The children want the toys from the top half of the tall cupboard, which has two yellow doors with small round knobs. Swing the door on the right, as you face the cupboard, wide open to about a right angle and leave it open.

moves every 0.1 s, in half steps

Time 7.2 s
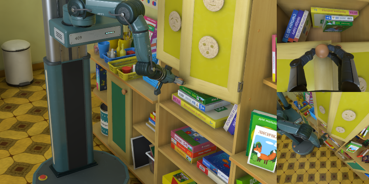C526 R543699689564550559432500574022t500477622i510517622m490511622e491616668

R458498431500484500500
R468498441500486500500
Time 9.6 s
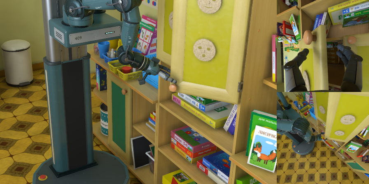C526 R536690684585550516482499598069t500458622i510541623m490541623e490604673

R515498493498534499500
R510498482498530499500
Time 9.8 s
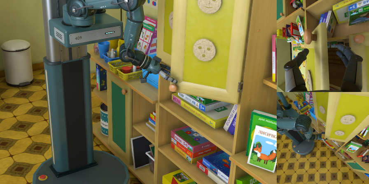C526 R538690683586550505495500600069t500458622i510541623m490541623e494604677

R506498475500524500500
R497498469500514500500
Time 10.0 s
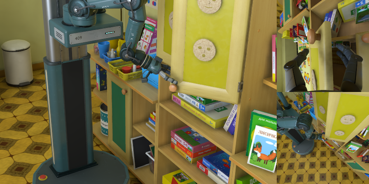C526 R539690680586550497504500600069t500458622i510541623m490541623e495604679

R490498466
R482498456
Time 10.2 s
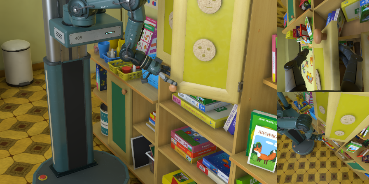C526 R538690676586550495506500600069t500458622i510541623m490541623e494604677

R479498446
R478498434
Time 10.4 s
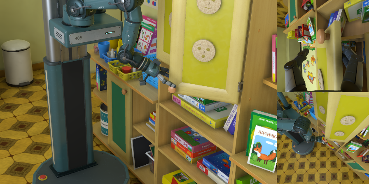C526 R536690671586550495506500600070t500458622i510542623m490541623e490604672

R478498424
R481498419
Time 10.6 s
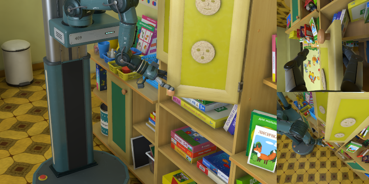C526 R534690663586550495506500600070t500458622i510543623m490541623e484604666

R484500418
R487498420
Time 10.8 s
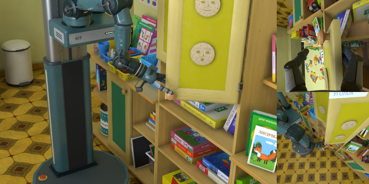C526 R532690654586550495506500600070t500458622i510542623m490541623e479604661

R489498422
R495498423
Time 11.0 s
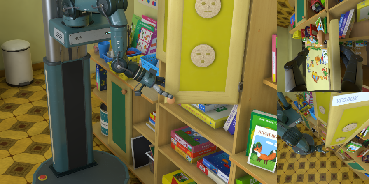C526 R532690645586550495506500600070t500458622i510542623m490542623e474605657

R498498426
R503498429
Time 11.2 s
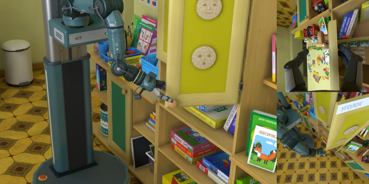C526 R532690637586550495506500600070t500458622i510542623m490542623e471607654

R505498433
R509498438
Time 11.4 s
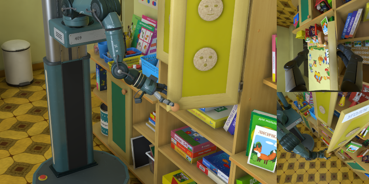C526 R532690630586550495506500600070t500458622i510542623m490542623e469609652

R512498445
R513498453
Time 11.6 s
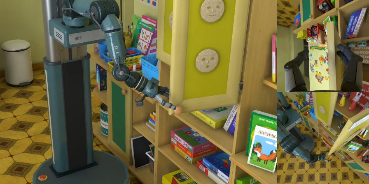C526 R534690623586550495505500600070t500458622i510542623m490542623e468612650

R513498460
R511498466
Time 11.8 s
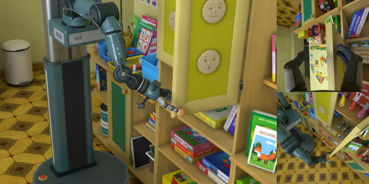C526 R535690619586550495506500600070t500458622i510542623m490542623e468614650

R511498471
R510498475
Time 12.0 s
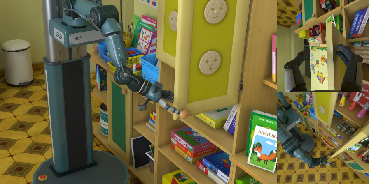C526 R537690615586550495506500600070t500458622i510542623m490542623e468617649

R508498481
R504498488
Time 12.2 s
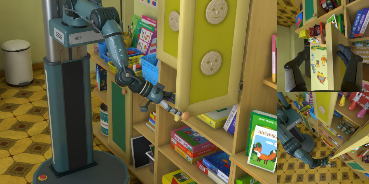C526 R538690613586550495506500600070t500458622i510542623m490542623e469618649

R502498494
hold
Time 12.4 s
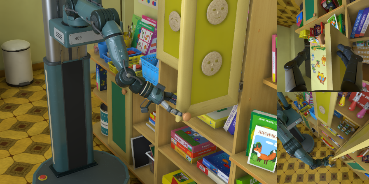C526 R538690612586550495506500600070t500458622i510542623m490542623e469619649

hold
hold
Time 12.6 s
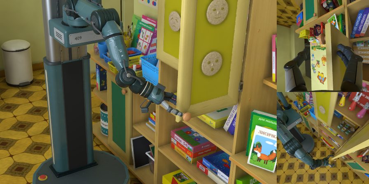C526 R538690612586550495506500600070t500458622i510542623m490542623e469619649

R487496505t500491500i500508500m500508500
R470496511t500482500i500516500m500517500
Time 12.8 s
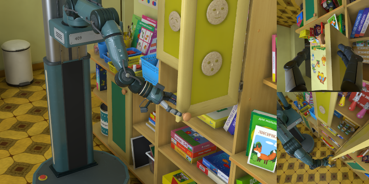C526 R537690612586550495506500600078t500453622i510546623m490546623e468619649

R451492515501500506500t500483501i500516501m500516501
R435488516501500516500t500489500
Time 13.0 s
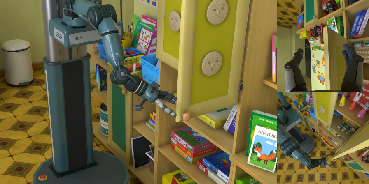C526 R531689614585553495506500600102t500441623i510558624m490558624e466615648

R422482514501500523500t500496500i500507499m500507499
R416478512502500528500t500496499i500504499m500504499
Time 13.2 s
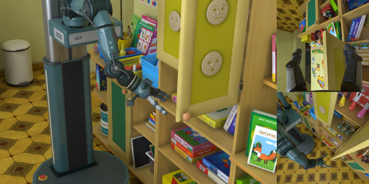C526 R522688615579560495507500600106t500439623i510561623m490561624e462608648

R420478510502500526500
R432480506502500521500
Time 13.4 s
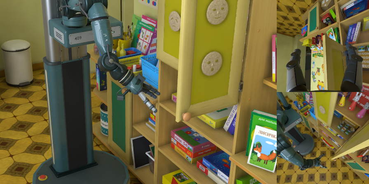C526 R514686616574567495507500600106t500436622i510562623m490562623e458601649

R451484505501498516500
R467490502500500510500
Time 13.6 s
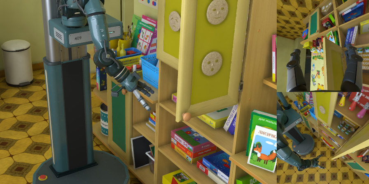C526 R510684616570571496506500600106t500436622i510562623m490562623e456597649

R484494501
Rt500501500
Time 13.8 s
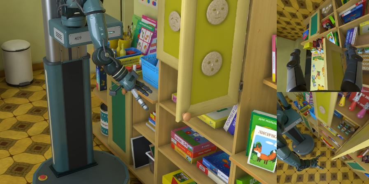C526 R508684616570572495507500600106t500436622i510562623m490562623e455596650

hold
hold
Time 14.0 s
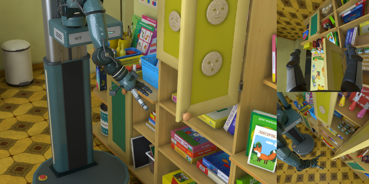C526 R509684616569572495507500600106t500437622i510562623m490562623e455596650

hold
hold
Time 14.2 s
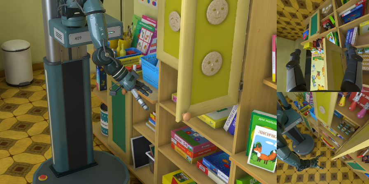C526 R509684616569572495507500600106t500437622i510562623m490562623e455596650

hold
hold
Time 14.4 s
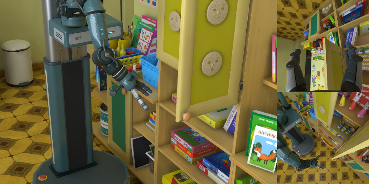C526 R509684616570572495507500600106t500437622i510562623m490562623e455596650

done
